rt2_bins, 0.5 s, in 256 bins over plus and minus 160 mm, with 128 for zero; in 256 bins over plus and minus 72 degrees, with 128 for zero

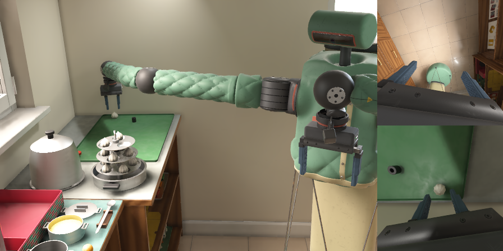R -31 -1218 69, 0 0 -100, 64 -77 0, 48. L 686 132 323, 0 0 -100, 0 -100 0, 110. Base. Camera 1647 388 830, -77 -52 -36, -54 84 -5

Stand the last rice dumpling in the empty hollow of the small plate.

0 126 129 105 128 128 128 144 128 128 128 128 128 128 0 128 128 128
